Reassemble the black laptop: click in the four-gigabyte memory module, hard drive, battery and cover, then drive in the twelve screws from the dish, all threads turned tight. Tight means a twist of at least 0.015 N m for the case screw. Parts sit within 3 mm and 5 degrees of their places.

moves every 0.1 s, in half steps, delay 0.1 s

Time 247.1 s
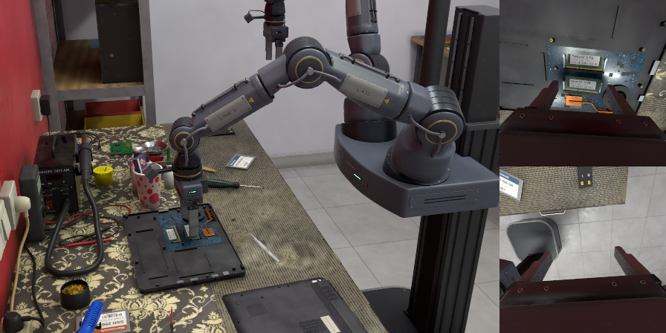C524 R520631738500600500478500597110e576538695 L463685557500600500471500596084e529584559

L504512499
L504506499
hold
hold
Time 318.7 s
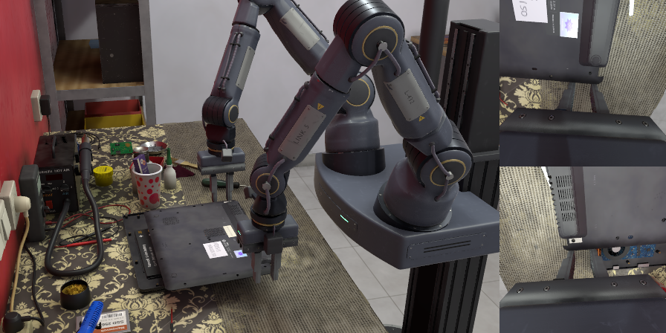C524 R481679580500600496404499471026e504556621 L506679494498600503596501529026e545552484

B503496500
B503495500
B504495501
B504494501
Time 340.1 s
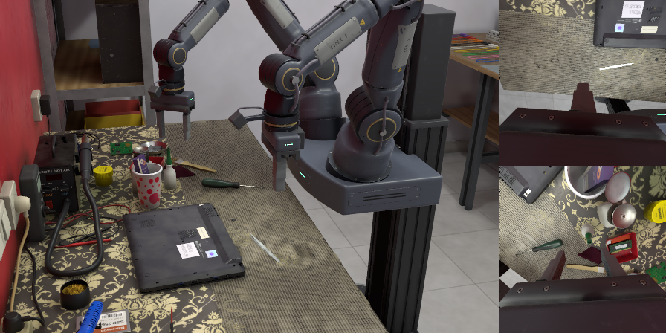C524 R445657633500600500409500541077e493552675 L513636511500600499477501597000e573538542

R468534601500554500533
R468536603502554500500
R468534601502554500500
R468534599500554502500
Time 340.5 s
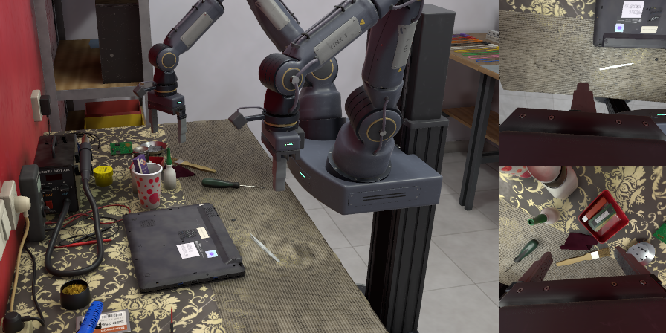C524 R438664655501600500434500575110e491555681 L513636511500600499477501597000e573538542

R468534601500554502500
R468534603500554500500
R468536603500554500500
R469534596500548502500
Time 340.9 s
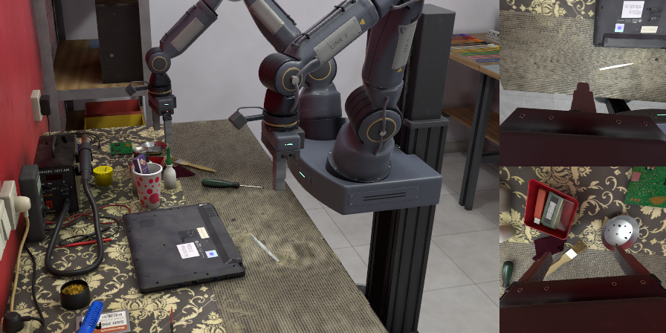C524 R431672676501600500468500595110e487560687 L513636511500600499477501597000e573538542

R472530586500534502500
R479526568500518500500
R490514536500506500500
hold
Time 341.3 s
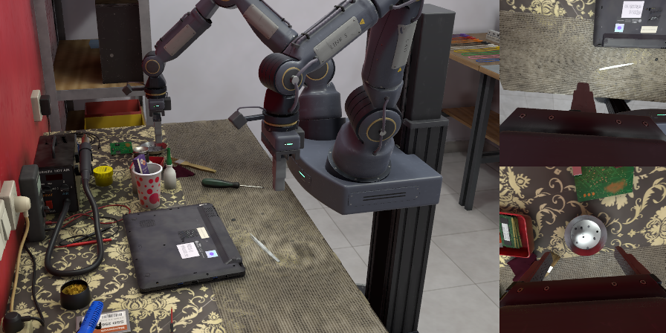C524 R426678691501600500485500599110e484566692 L513636511500600499477501597000e573538542

R500498500
hold
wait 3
R502498498
hold
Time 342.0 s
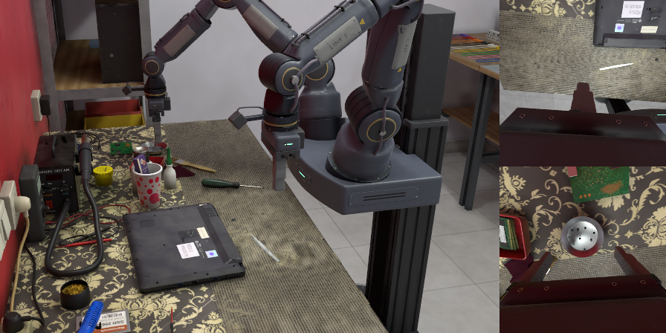C524 R426678691500600500485500599110e484566692 L513636511500600499477501597000e573538542

hold
hold
R497502496504482489460
R493508493509464480460
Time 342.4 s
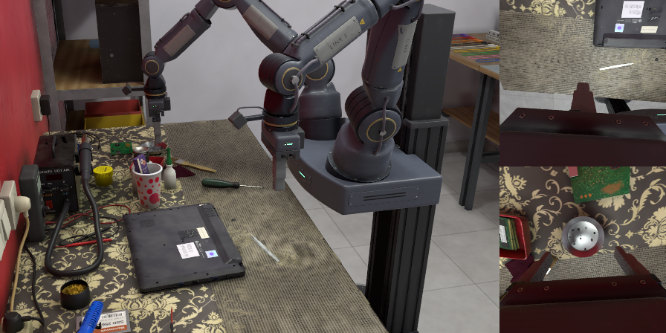C524 R426678690503600501480500598110e483567691 L513636511500600499477501597000e573538542

R488512490510454474460
R484512490512450472460
R482522489509462478460
R480530487506476487460
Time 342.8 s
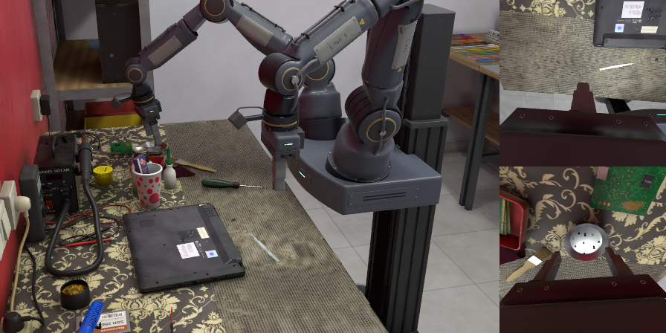C524 R422682688520597512449500586070e474578686 L513636511500600499477501597000e573538542

R487522492503488493460
R495506497500496498460
R502498500500500500460
R502498502500500502460
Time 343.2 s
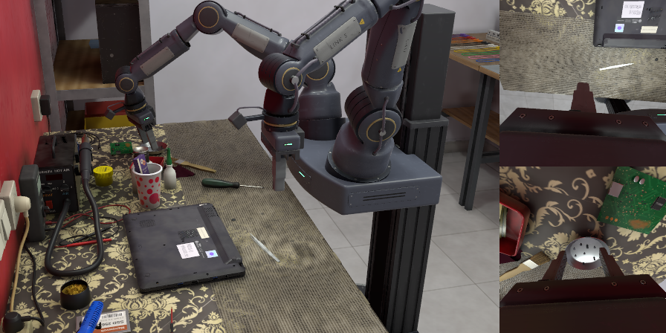C524 R420685687522596514445501583050e471583684 L513636511500600499477501597000e573538542

R502498500500500502467
hold
hold
hold
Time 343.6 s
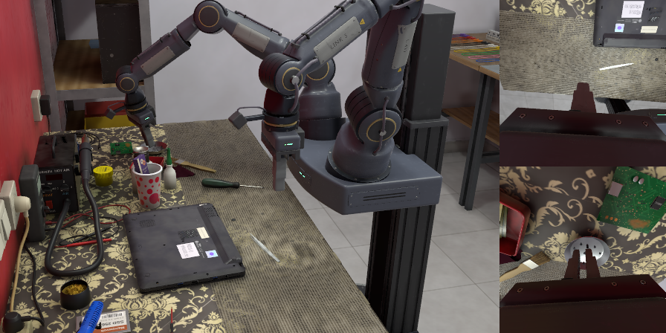C524 R420684687521597514445500583009e472582684 L513636511500600499477501597000e573538542

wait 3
R510498509
R517498515
R519498517
R518500513
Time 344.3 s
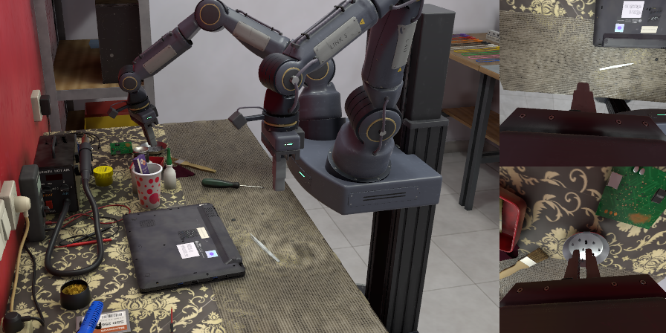C524 R423684689521597514445500583009e473580685 L513636511500600499477501597000e573538542

R511504508
R505510505
R500514502
R502514500
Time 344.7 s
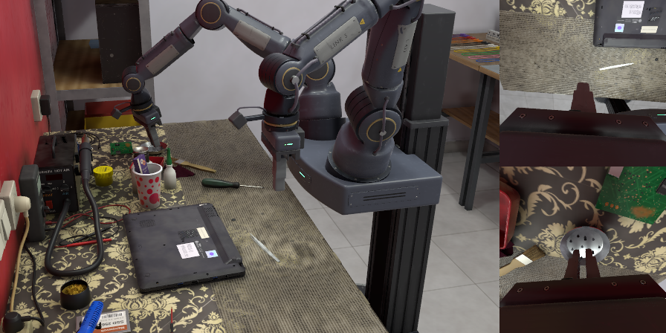C524 R424687690521597514445500583009e473581686 L513636511500600499477501597000e573538542

R502510500
R502506502
R500504502
R502504500
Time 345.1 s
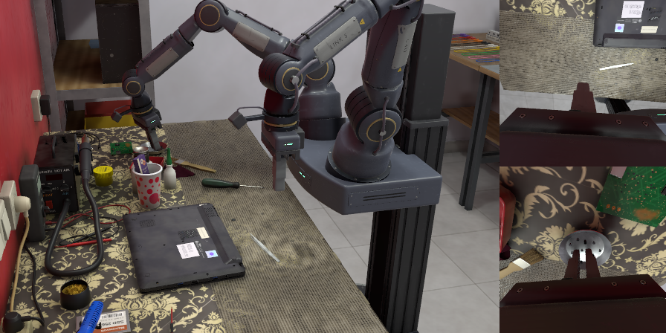C524 R424688690521597514445500583009e472582686 L513636511500600499477501597000e573538542

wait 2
R502498500
R502496500
hold
R502496500
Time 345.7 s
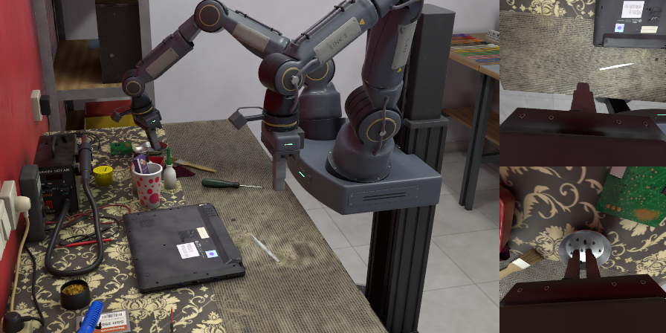C524 R424688690521597514445500583009e472582686 L513636511500600499477501597000e573538542

hold
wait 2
R500498500500500500491
hold
hold
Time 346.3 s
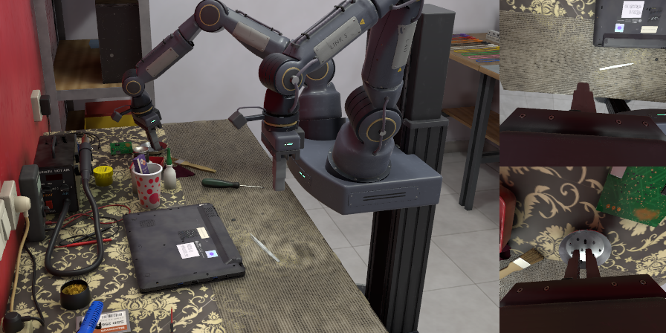C524 R424688690521597514445500583009e472582686 L513636511500600499477501597000e573538542

hold
hold
hold
hold
R502488502
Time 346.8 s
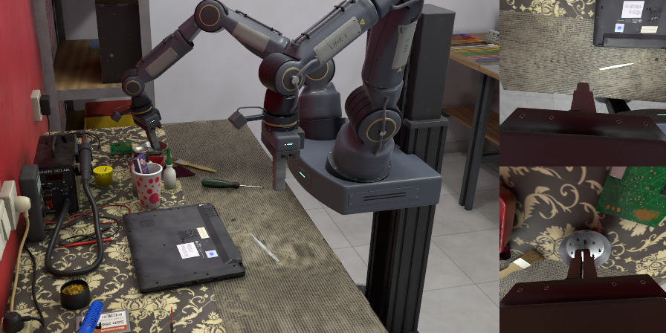C524 R424688690521597514445500583003e472582686 L513636511500600499477501597000e573538542

R506474497
R514464473500494500500
R526458447500488500500
R539462427500478500500
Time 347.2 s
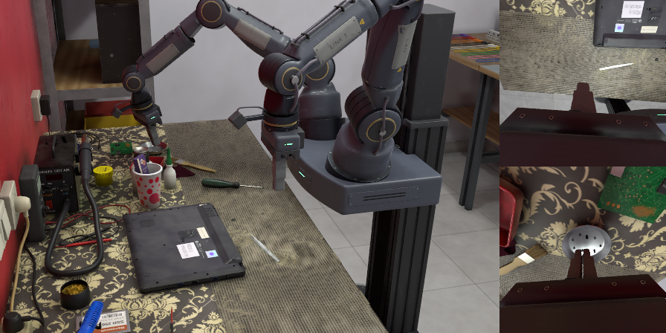C524 R426683687521597515442500582003e475575684 L513636511500600499477501597000e573538542

R547466417500472500500
R549468417500470500500
R551466417500470498500
R553464416500470498500
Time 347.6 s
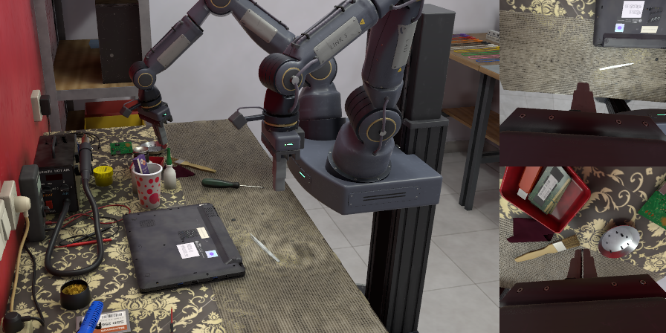C524 R435675669517597519427499568003e481565676 L513636511500600499477501597000e573538542

R553464416500470500500
R551466419500470500500
R551468419500470498500
R551468415500468498500
